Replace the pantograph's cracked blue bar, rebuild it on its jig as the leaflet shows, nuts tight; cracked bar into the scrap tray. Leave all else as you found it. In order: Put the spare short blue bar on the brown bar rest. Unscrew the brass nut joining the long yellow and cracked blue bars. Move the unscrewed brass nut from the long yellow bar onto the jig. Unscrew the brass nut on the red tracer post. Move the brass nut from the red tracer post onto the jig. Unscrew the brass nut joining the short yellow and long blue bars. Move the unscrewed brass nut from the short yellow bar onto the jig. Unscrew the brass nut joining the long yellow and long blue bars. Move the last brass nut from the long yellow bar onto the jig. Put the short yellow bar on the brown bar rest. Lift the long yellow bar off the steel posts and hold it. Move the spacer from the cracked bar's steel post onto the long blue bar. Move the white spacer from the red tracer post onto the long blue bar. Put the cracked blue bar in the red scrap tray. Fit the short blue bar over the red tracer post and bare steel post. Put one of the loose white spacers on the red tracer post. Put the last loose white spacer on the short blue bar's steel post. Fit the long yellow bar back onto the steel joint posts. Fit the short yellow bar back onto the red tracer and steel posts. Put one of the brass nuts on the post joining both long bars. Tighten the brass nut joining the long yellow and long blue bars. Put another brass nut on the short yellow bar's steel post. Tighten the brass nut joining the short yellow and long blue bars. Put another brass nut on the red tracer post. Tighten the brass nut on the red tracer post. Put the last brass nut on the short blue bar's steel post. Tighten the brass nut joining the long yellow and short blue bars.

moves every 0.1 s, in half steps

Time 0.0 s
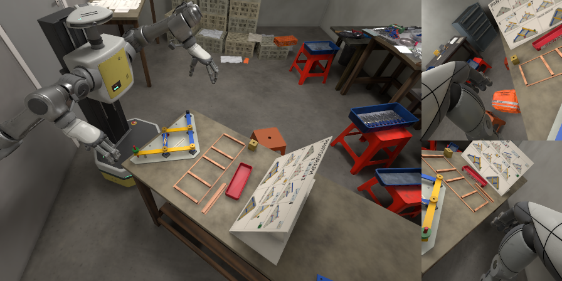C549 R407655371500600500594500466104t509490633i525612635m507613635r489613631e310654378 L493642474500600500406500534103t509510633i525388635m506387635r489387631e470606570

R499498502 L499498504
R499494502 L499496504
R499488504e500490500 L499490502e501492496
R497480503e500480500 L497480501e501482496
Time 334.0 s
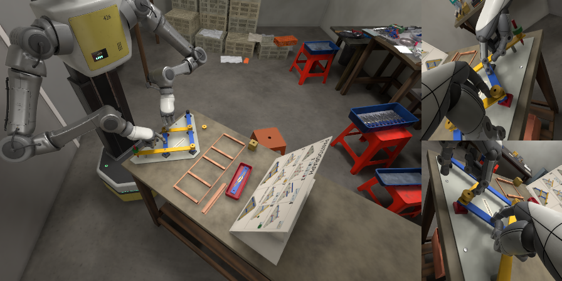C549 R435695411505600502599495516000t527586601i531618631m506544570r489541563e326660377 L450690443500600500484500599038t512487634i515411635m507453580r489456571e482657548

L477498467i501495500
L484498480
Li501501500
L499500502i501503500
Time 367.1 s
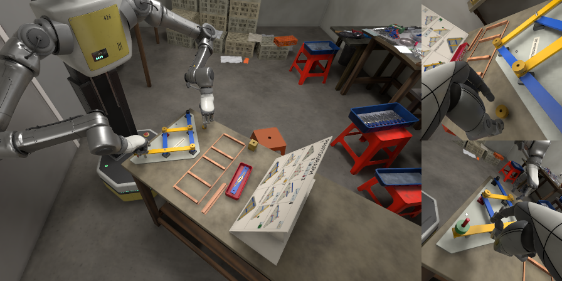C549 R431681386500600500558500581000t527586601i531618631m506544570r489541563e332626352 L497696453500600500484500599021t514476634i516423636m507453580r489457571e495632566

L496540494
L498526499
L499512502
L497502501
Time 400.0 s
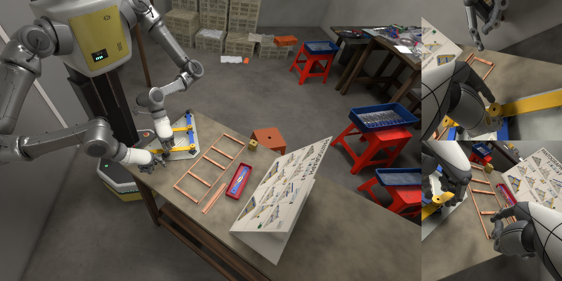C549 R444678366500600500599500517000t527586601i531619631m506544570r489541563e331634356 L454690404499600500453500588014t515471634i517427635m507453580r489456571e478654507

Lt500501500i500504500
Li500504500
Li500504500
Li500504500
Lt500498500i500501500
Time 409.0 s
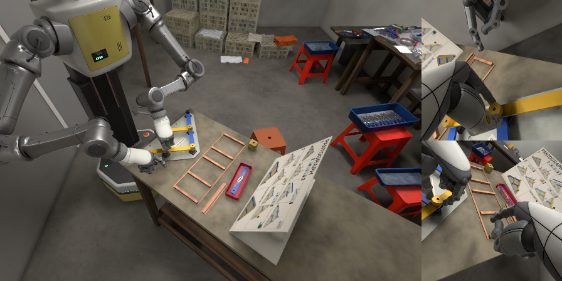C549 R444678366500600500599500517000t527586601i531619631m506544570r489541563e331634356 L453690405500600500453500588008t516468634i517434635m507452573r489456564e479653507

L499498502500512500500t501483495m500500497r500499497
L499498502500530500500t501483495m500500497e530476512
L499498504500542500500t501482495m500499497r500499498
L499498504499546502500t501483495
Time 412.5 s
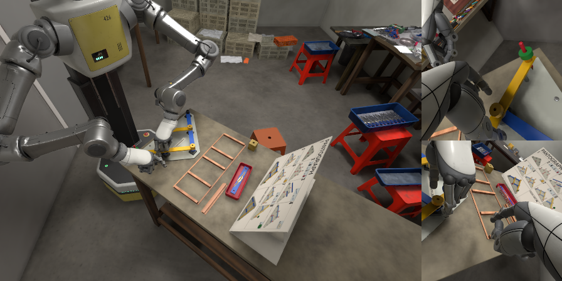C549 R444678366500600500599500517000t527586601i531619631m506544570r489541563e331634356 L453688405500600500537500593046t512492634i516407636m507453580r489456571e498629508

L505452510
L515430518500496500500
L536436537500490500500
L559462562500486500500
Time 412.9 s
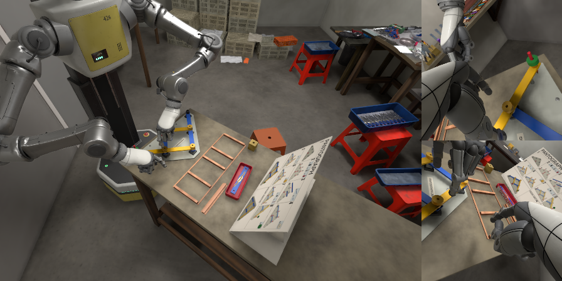C549 R444678366500600500599500517000t527586601i531619631m506544570r489541563e331634356 L459676410500600500532500595046t512492634i516407636m507453580r489456571e502623513

L573484577502482501500e526474587
L578490581502482501500
L576490581500482500500
L574492580500480500500
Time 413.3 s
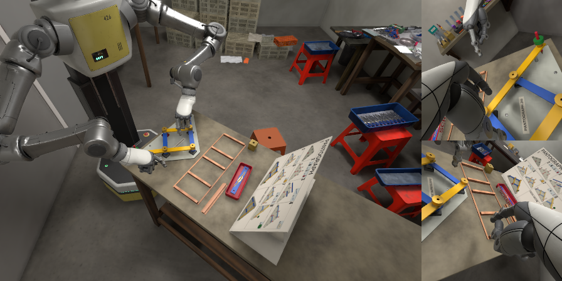C549 R444678366500600500599500517000t527586601i531619631m506544570r489541563e331634356 L475674427500600499519501598046t512492634i516407636m507453580r489456571e507618533

L574490580500480500500
L576492581502482501500
L577492579502482501500
L575490578500480500500
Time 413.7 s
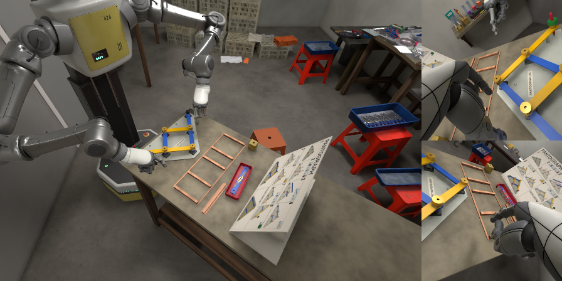C549 R444678366500600500599500517000t527586601i531619631m506544570r489541563e331634356 L492672443499600500505500600046t512492634i516407636m507453580r489456571e507612553

L575492578501480498500
L577490579501480498500e488454572
L573492577502482501500e487454563
L569492572502482501500
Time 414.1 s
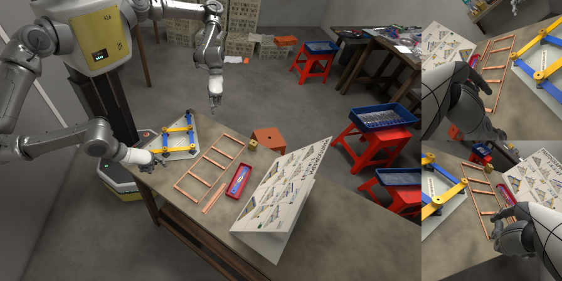C549 R444678366500600500599500517000t527586601i531619631m506544570r489541563e331634356 L508671460499600500490500600046t512492634i516407636m507453580r489456571e504604570

L556492559500486500500
L539494541501490498500
L521496524
L508498509500498500500
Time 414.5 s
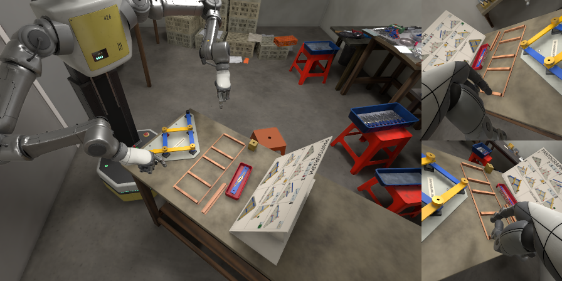C549 R444678366500600500599500517000t527586601i531619631m506544570r489541563e331634356 L516670467500600500484500599046t512492634i516407636m507453580r489456571e501599578

hold
hold
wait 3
L496498499
hold
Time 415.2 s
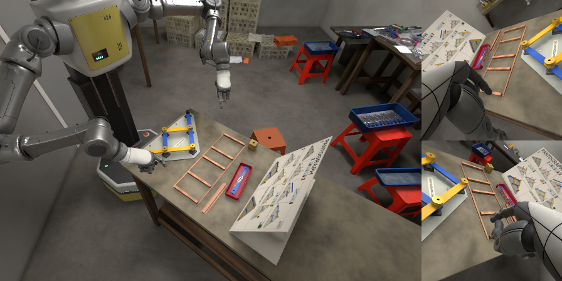C549 R444678366500600500599500517000t527586601i531619631m506544570r489541563e331634356 L516670467500600500484500599046t512492634i516407636m507453580r489456571e501599578

hold
hold
hold
hold
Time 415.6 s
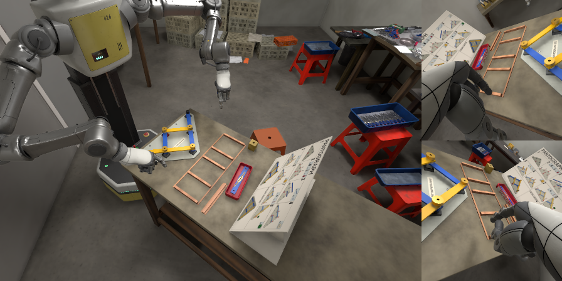C549 R444678366500600500599500517000t527586601i531619631m506544570r489541563e331634356 L516670467500600500484500599046t512492634i516407636m507453580r489456571e501599577

hold
hold
hold
hold
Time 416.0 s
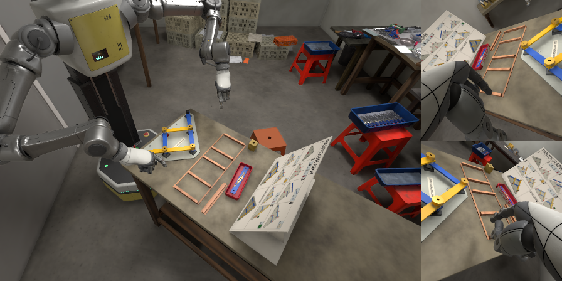C549 R444678366500600500599500517000t527586601i531619631m506544570r489541563e331634356 L516670467500600500484500599046t512492634i516407636m507453580r489456571e501599577

done
